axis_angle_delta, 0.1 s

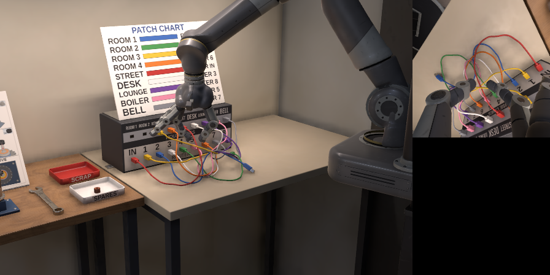R 589 182 135, 11 -14 -98, 89 46 3, 22, tips 0 -24 175, 30 124 157, 0 22 178, -30 125 157. Base. Camera -401 1374 604, 59 -75 -29, -78 -62 0

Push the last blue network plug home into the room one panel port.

position: -3.0 -1.5 -0.6; rotation: 0.03 0.05 -1.00 16.5; gripper: 2.1; thumb: 0.0 0.0 0.0; index: 0.0 0.0 0.0; middle: 0.0 0.0 0.0; ring: 0.0 0.1 0.0
base: 0.0 0.0 0.0
